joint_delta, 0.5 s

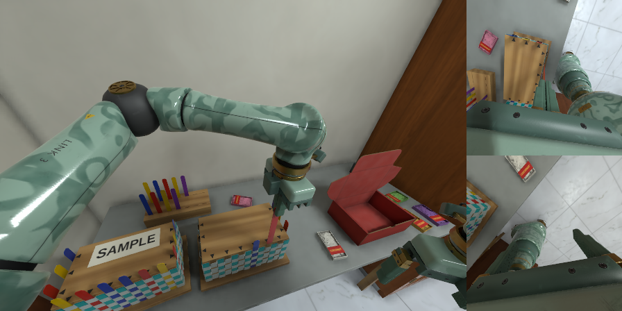R joints 116 68 -109 131 -117 102 -150, 357 -282 1038, 0 0 -100, 0 -100 0, 110. L joints 114 12 -98 99 138 -101 58, 411 -6 1091, 0 0 -100, -85 -53 0, 0. Torso joints 352. Base. Camera 146 26 1409, 80 25 -55, 30 -95 0

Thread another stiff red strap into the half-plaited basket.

L492503497508487508502500 B500500500
